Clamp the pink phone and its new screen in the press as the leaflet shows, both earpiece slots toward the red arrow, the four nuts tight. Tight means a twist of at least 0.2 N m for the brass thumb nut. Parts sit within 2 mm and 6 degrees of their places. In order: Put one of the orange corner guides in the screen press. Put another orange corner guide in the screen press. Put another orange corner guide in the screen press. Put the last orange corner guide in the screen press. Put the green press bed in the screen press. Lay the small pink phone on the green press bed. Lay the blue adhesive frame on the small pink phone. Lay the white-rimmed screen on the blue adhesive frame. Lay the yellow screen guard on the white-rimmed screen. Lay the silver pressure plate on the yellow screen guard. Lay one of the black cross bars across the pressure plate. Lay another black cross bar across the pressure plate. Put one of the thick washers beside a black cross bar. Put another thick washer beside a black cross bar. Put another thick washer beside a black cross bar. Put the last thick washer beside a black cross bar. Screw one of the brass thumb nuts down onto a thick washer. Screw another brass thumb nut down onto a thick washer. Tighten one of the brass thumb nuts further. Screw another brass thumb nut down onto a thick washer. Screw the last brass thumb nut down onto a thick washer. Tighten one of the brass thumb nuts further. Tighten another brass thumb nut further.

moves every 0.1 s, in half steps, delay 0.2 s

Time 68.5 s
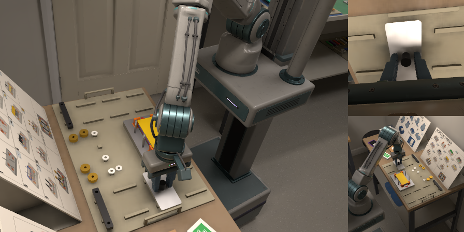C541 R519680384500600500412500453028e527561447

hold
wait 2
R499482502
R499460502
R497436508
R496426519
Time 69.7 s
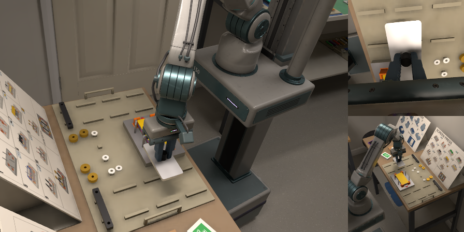C541 R517662397500600500412499453017e530548460

R483502610
R484518598
R486532580
R491538549
R495536521
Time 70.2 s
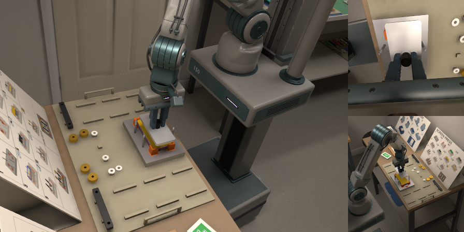C541 R513664425500600500411500454017e532538477

R499524504
R500508500500500500500
hold
hold
R500500500
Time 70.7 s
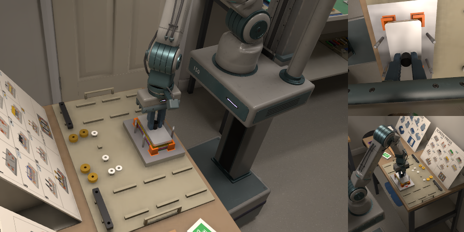C541 R512671430500600500411500453017e529540477

R500504500
R500508500
R500510500
R500508500
R499504502
R499502502
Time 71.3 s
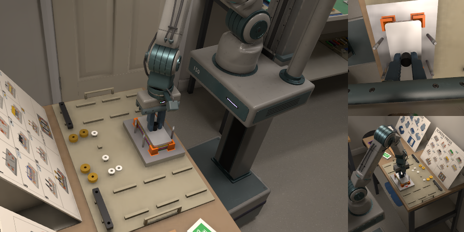C541 R512672430500600500411500454017e528541476

hold
hold
R500500500500500500510
R500500500500500500506
hold
hold
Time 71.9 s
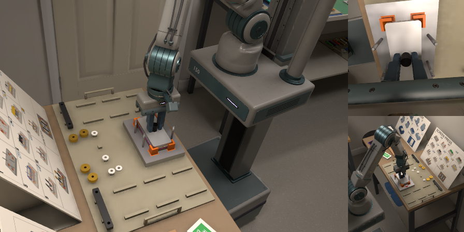C541 R512673430500600500411500453028e528541475

R500490500
R500472500
R498456496
R494448484e510484524
R479460459
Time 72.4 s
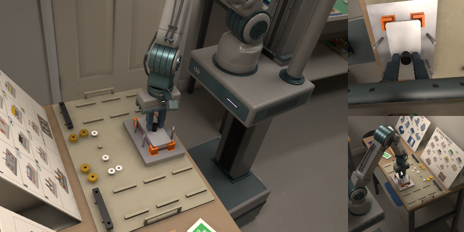C541 R512670430500600500411500453023e529540477

R464482432
R456506412500500500503
R452520404
R451526401
R449528400
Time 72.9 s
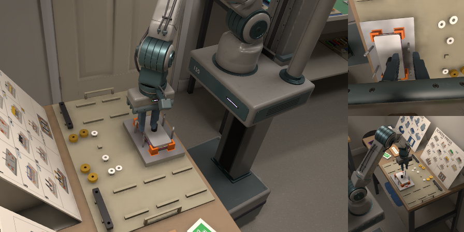C541 R505663416500600500412500453026e526543475

R448528402499502502500
R448528402
R450528403
R452528407
R461524422
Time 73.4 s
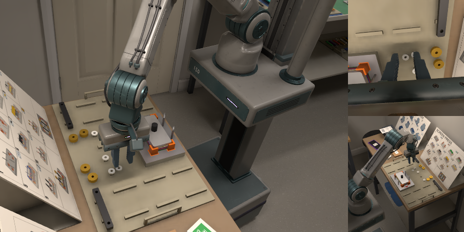C541 R492670389500600500411500454026e517562457

R471520444
R483512469
R492504487
hold
hold
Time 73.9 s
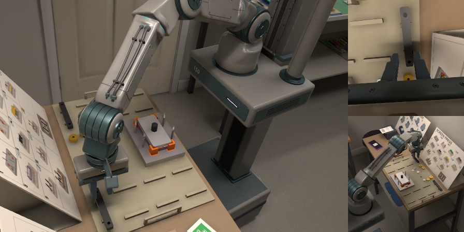C541 R483676371500600500412500453026e514581444

hold
R499514497
R501528496501498498500
R501534496
R501530498
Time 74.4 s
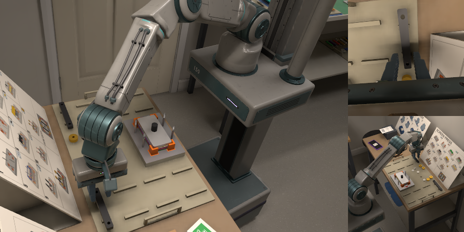C541 R483678370499600500412499453026e514582444

R500516500
hold
hold
R500500500498500499482
hold
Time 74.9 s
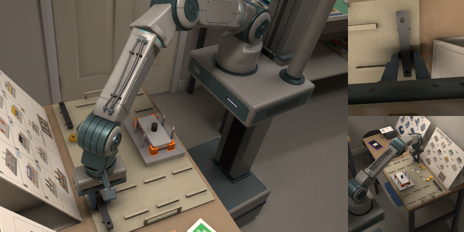C541 R483683369500600500412500452026e514586442

hold
hold
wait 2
R503484507500506500500
R510468514500512500500
R523458533500526500500
